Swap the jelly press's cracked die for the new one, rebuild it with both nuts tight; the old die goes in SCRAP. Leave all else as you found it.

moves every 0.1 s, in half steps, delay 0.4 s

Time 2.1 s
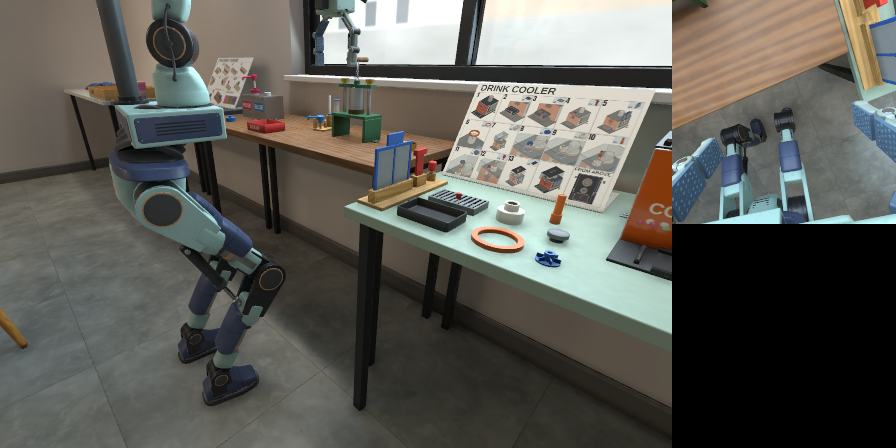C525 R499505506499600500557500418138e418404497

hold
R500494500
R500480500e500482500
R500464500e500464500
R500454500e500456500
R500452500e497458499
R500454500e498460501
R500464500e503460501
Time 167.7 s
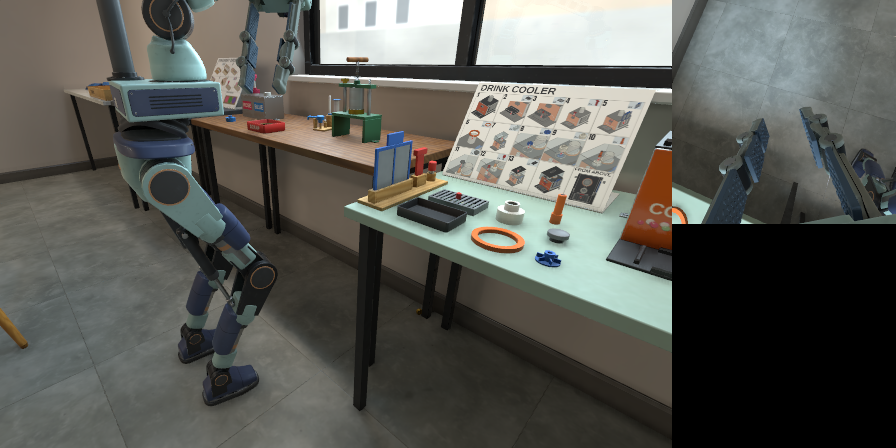C525 R472507389485587452404500528040e470423506

Re490486495
Re471462485
Re459448477
Re458448473
R500498500e458454473
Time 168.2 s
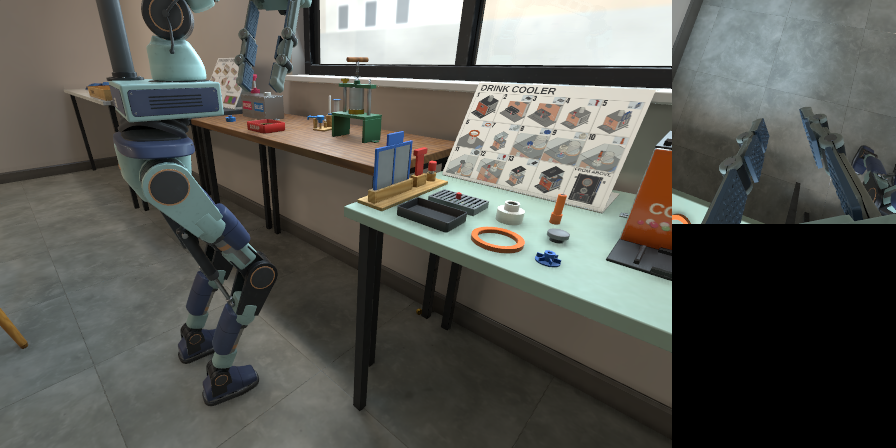C525 R472507389485587453405500531040e471424506

R500498500500502500500e460460472
Re459462470
Re461464470
Re461468470
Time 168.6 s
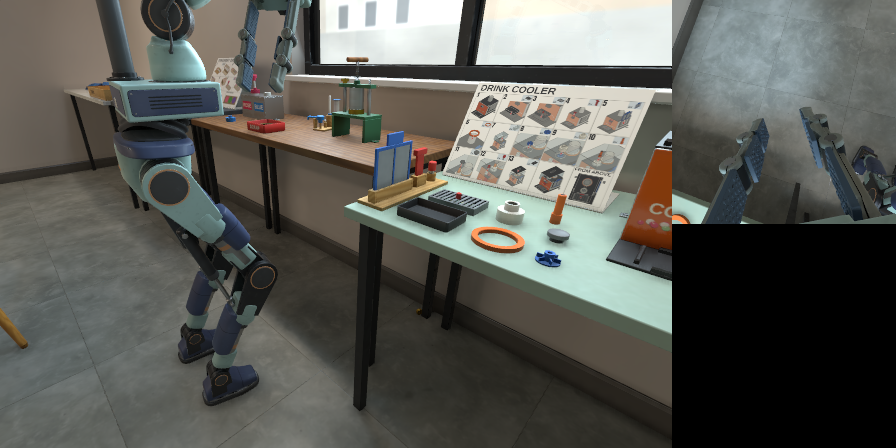C525 R472507389485587453405500530040e464415502

R508500521502496499500e458468484
R522498554504490499500e457470511
R539496588508482497500
R547496611512476498500
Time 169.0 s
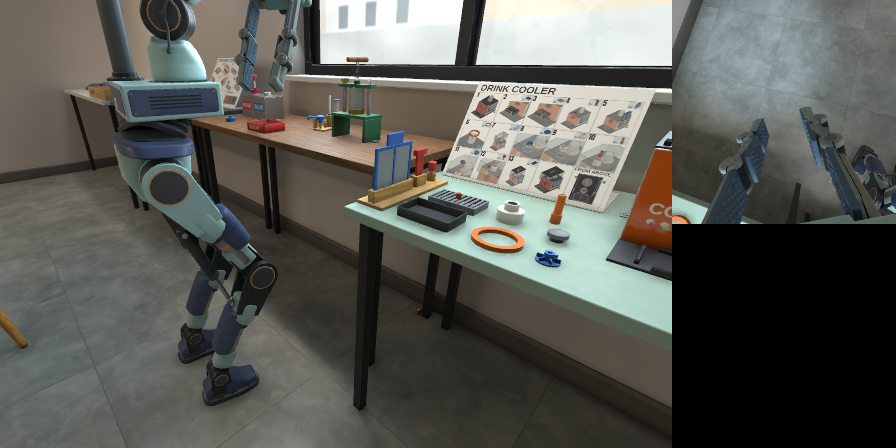C525 R472507389484587453405500531040e455407495

R551496620516470498500
R551496622520468497500
R552496624523468498500
R550496624526468501500
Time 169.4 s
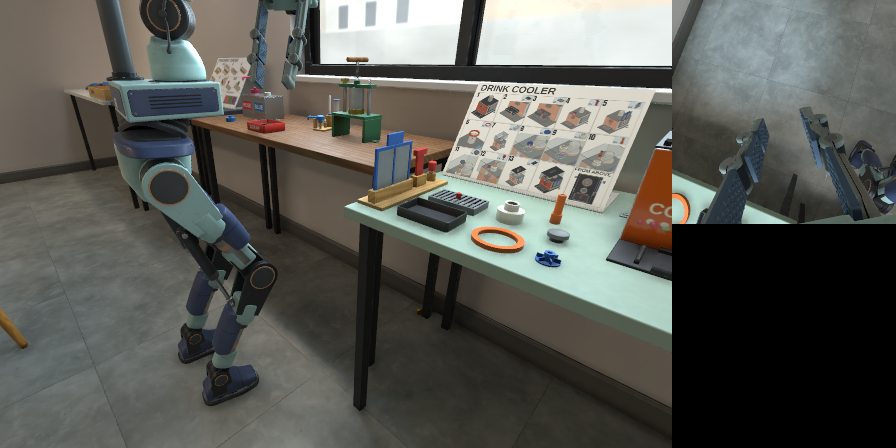C525 R477506399489588454403500524040e446400497

R549496627529468502500
R542496625527468503500
R533496629527468505500
R522496635525468506500
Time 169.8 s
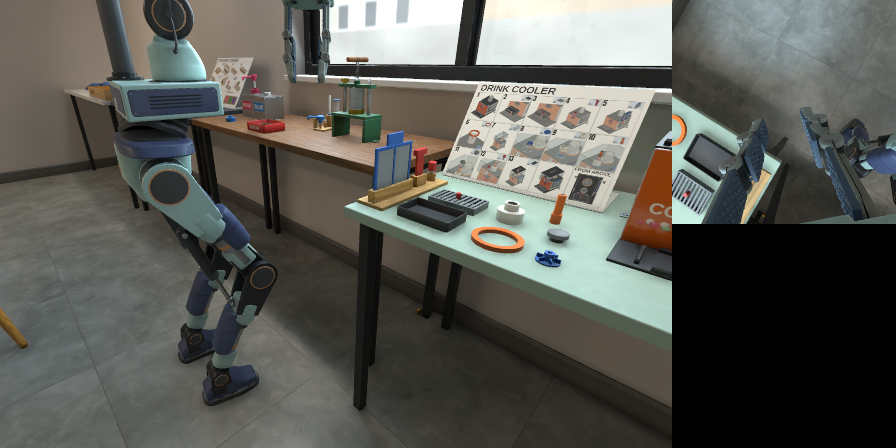C525 R488505425500593464400500501040e433394501

R511498634524468506500
R501500636519468506500
R495500636515466505500
R490500634510468505500
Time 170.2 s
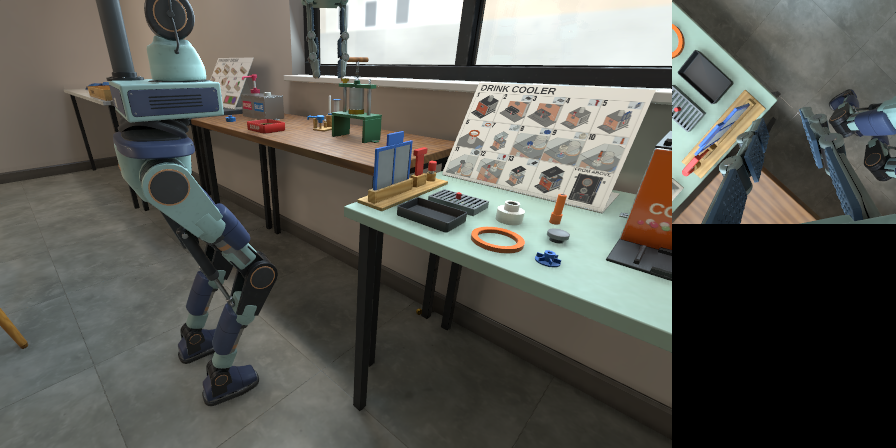C525 R497505453503599483403500477040e427391500

R487500633508468504500
R487500633505468502500
R483500632503468501500
R478502630500468500500
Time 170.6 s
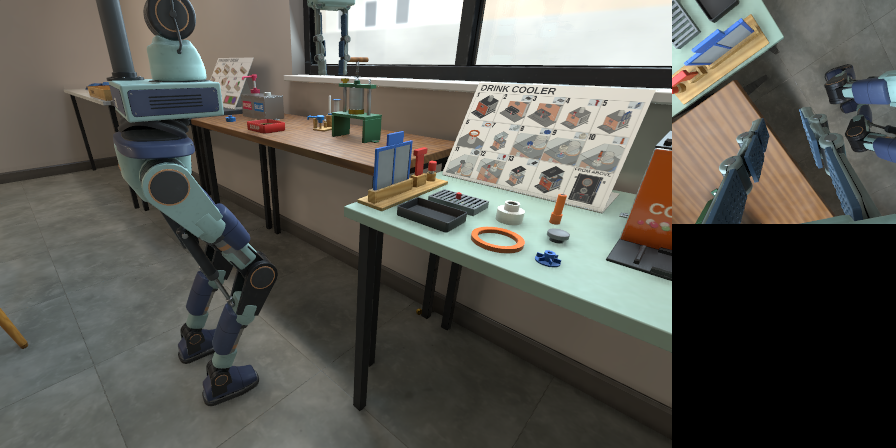C525 R498504482502600497411500454040e422390502

R467502625502468499500
R452502624503468501500
R438502616503468501500
R429502607502468499500
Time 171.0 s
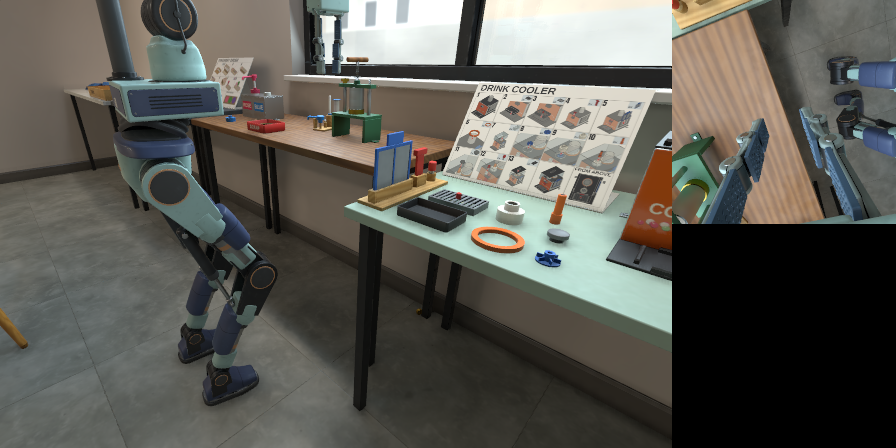C525 R494504510500600500425500434040e419390505

R420504602502468499500
R413504598501468502500
R412504596501468502500
R410504597503468501500
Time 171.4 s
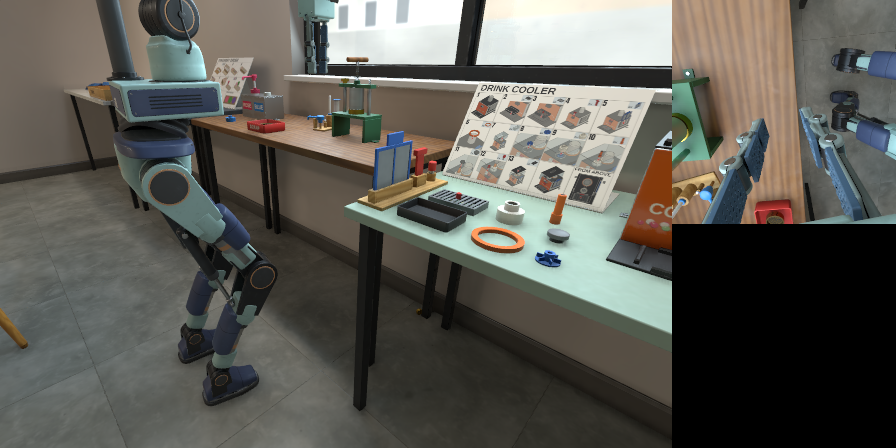C525 R485505537500600499443500418040e415389508

R409504595503470501500
R406504592501470502500
R400506586501468502500
R394506575503468501500
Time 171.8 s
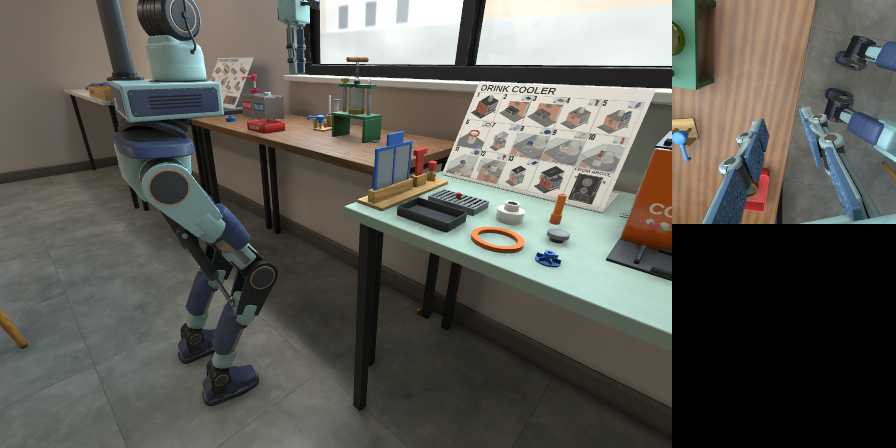C525 R466506559500600499464499407040e411389509

R386504567503468501500
R384504556501468502500
R379506549501468502500
R375506542501468502500
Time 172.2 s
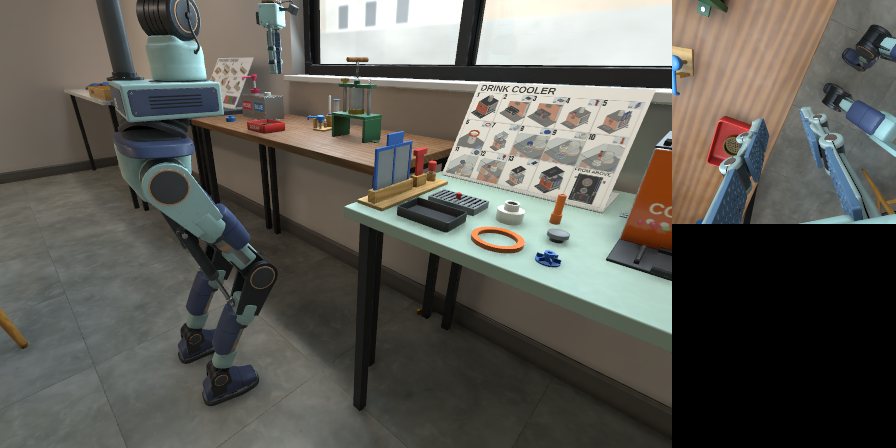C525 R446507578500600499487499401040e408390514

R375504536503468501500
R372506534501468502500
R374506527501468502500
R372506517501468502500
